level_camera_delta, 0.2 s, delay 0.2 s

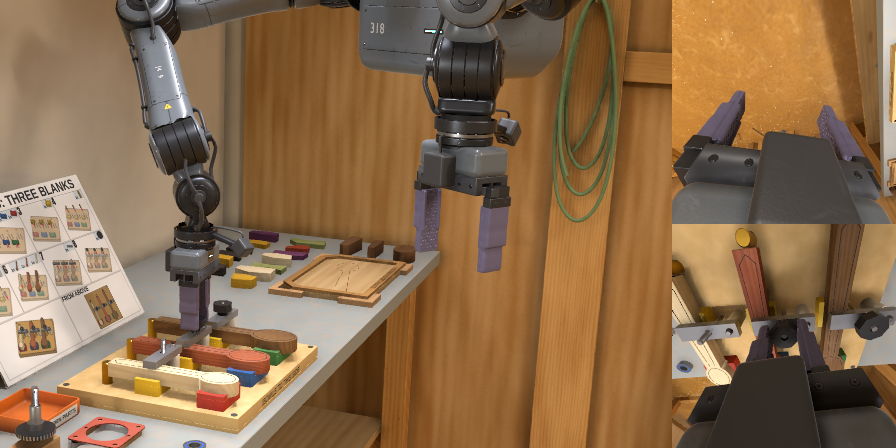R -211 498 1506, 0 100 0, 23 0 97, 33. L 149 262 1074, 0 100 0, -59 0 81, 94. Base. Camera 1456, 1 22 98, 100 -4 0

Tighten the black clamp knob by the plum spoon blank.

R500500500500533500467 L500500500 B500500500
